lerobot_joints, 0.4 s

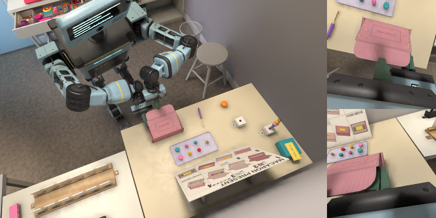R joints 138 0 -123 108 -133 89 132, 552 -14 816, 81 -21 -55, -24 -97 1, 1. L joints 118 28 -77 110 -108 94 64, 529 78 877, 31 -7 -95, -25 -97 -1, 0. Torso joints 303. Base. Camera 983 -141 1752, -42 23 -87, 57 82 -6
{"right_j1.pos": 138.2, "right_j2.pos": -0.3, "right_j3.pos": -122.8, "right_j4.pos": 107.7, "right_j5.pos": -133.0, "right_j6.pos": 89.2, "right_j7.pos": 132.2, "right_grip.pos": 1, "left_j1.pos": 117.9, "left_j2.pos": 28.4, "left_j3.pos": -76.8, "left_j4.pos": 109.8, "left_j5.pos": -108.5, "left_j6.pos": 94.2, "left_j7.pos": 63.9, "left_grip.pos": 0, "t1.pos": 303.1, "forward.pos": 0.0, "left.pos": 0.0, "turn_left.pos": 0.0}

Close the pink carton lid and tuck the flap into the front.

{"right_j1.pos": 138.1, "right_j2.pos": 0.1, "right_j3.pos": -122.4, "right_j4.pos": 107.3, "right_j5.pos": -131.9, "right_j6.pos": 88.2, "right_j7.pos": 131.2, "right_grip.pos": 0, "left_j1.pos": 117.6, "left_j2.pos": 28.6, "left_j3.pos": -77.0, "left_j4.pos": 110.1, "left_j5.pos": -108.7, "left_j6.pos": 94.1, "left_j7.pos": 64.1, "left_grip.pos": 0, "t1.pos": 303.0, "forward.pos": 0.3, "left.pos": 0.2, "turn_left.pos": 0.0}
